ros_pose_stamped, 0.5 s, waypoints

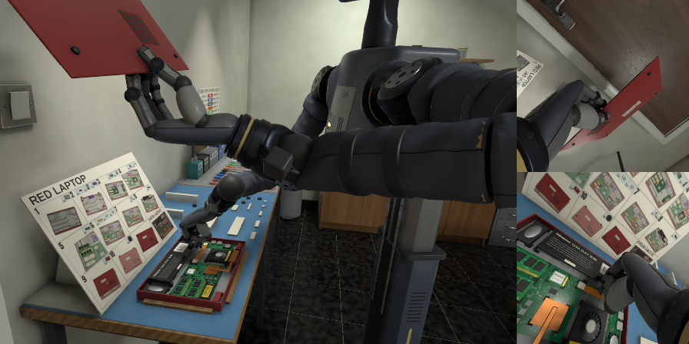R 471 -101 36, 0 0 -100, 95 -30 1, 0, tips 21 44 81, 17 47 124, 6 44 74, -10 40 67, -22 39 60. L 482 321 533, 49 -14 86, -86 3 50, 0, tips 15 -41 124, 21 -53 125, 4 -51 125, -11 -48 119, -28 -53 108. Base. Camera 384 724 522, -11 -95 -29, -99 10 4
right_pose: {position: {x: 0.4706, y: -0.1009, z: 0.0358}, orientation: {x: 0.805, y: 0.593, z: 0.001, w: 0.002}}
right_gripper: {position: 0.0000}
right_thumb: {thumb_x: 0.0207, thumb_y: 0.0442, thumb_z: 0.0807}
right_index: {index_x: 0.0173, index_y: 0.0474, index_z: 0.1244}
right_middle: {middle_x: 0.0060, middle_y: 0.0435, middle_z: 0.0742}
right_ring: {ring_x: -0.0096, ring_y: 0.0405, ring_z: 0.0665}
right_little: {little_x: -0.0224, little_y: 0.0388, little_z: 0.0599}
left_pose: {position: {x: 0.4819, y: 0.3209, z: 0.5333}, orientation: {x: 0.226, y: 0.138, z: 0.659, w: 0.703}}
left_gripper: {position: 0.0000}
left_thumb: {thumb_x: 0.0150, thumb_y: -0.0408, thumb_z: 0.1237}
left_index: {index_x: 0.0212, index_y: -0.0529, index_z: 0.1246}
left_middle: {middle_x: 0.0035, middle_y: -0.0505, middle_z: 0.1249}
left_ring: {ring_x: -0.0114, ring_y: -0.0478, ring_z: 0.1187}
left_little: {little_x: -0.0275, little_y: -0.0532, little_z: 0.1082}
base: {forward: 0.0000, left: 0.0000, turn_left: 0.000}

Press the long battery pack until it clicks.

right_pose: {position: {x: 0.4696, y: -0.1008, z: 0.0446}, orientation: {x: 0.805, y: 0.593, z: 0.002, w: 0.002}}
right_thumb: {thumb_x: 0.0207, thumb_y: 0.0443, thumb_z: 0.0808}
right_index: {index_x: 0.0173, index_y: 0.0483, index_z: 0.1244}
right_middle: {middle_x: 0.0060, middle_y: 0.0434, middle_z: 0.0745}
right_ring: {ring_x: -0.0096, ring_y: 0.0405, ring_z: 0.0664}
right_little: {little_x: -0.0218, little_y: 0.0387, little_z: 0.0593}
left_pose: {position: {x: 0.4818, y: 0.3209, z: 0.5338}, orientation: {x: 0.226, y: 0.138, z: 0.660, w: 0.703}}
left_thumb: {thumb_x: 0.0187, thumb_y: -0.0798, thumb_z: 0.0997}
left_index: {index_x: 0.0190, index_y: -0.0304, index_z: 0.1125}
left_middle: {middle_x: 0.0051, middle_y: -0.0379, middle_z: 0.1171}
left_ring: {ring_x: -0.0110, ring_y: -0.0443, ring_z: 0.1169}
base: {forward: 0.0002, left: 0.0000, turn_left: 0.000}
